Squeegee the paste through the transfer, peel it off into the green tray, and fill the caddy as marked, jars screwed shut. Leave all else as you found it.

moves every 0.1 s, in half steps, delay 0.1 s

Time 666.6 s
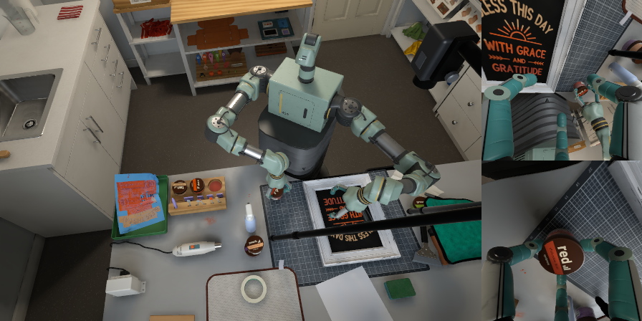C558 R520807401502600500535499406063t500461645i534519644m465520645e459726432 L577766362468593519438495422089t500552647i546474647m455474647e650743381

R499508504
R499502504500500506500
R500502503500490506500
R503502503500486506500
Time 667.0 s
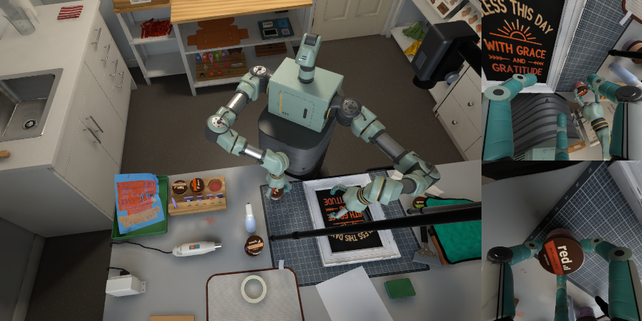C558 R520806401502600500535499406063t500461645i534520644m465520645e459726432 L577766362468593519438495422089t500552647i546474647m455474647e650743381

R503504503500504503500
R503504503500524503500
R500506503500510503500
R500506503500484503500
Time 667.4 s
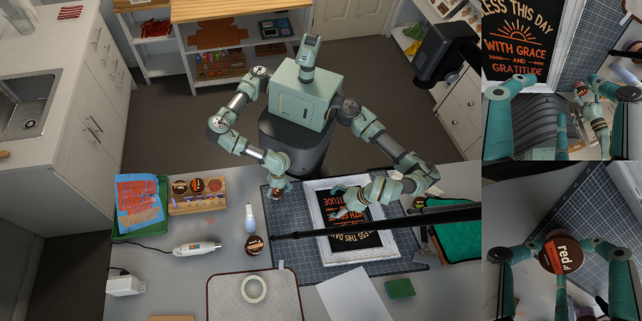C558 R521806401501600500532500405063t500461645i534519644m465520645e460725431 L577766362468593519438495422089t500552647i546474647m455474647e651743381

R497508503500488503500
R497510503500510503500
R496514504500516503500
R497516503500504503500
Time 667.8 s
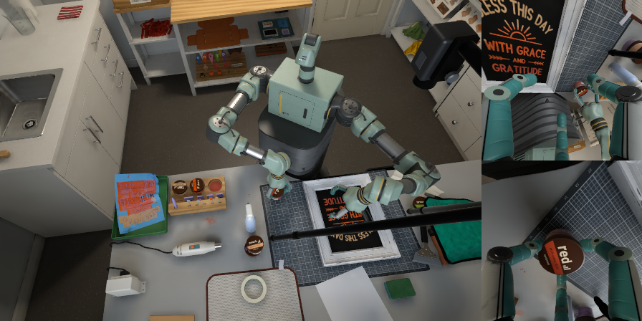C558 R521807401501600500534500406063t500461645i534519644m465520645e461725431 L577766362468593519438495422089t500552647i546474647m455474647e651743381

R497518503500496503500
R497518503500496503500
hold
hold
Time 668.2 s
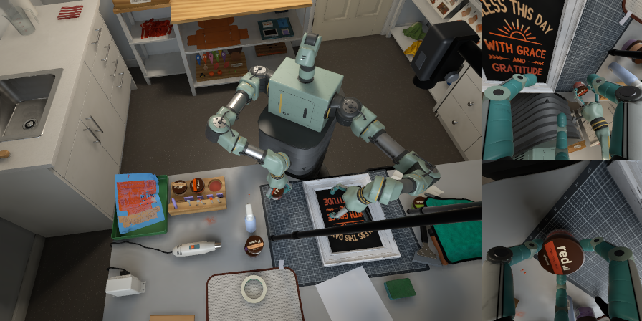C558 R520807401501600500535499406063t500460645i534519644m465519645e460726431 L577765362468593519438495422089t500552647i546474647m455474647e650743381

hold
hold
hold
hold
